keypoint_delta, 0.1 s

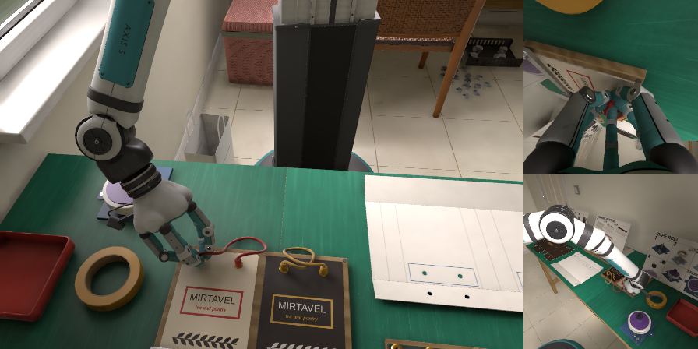R -129 572 313, 47 80 -39, 79 -17 59, 8, tips 0 -10 146, 11 -5 144, 7 10 146, -7 12 145, -11 -4 145. Base. Camera 615, -3 76 65, 100 3 0

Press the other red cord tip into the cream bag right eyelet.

R501506500503499503496501498t500518488i478509483m483477479r513478482l524508482 B500500500
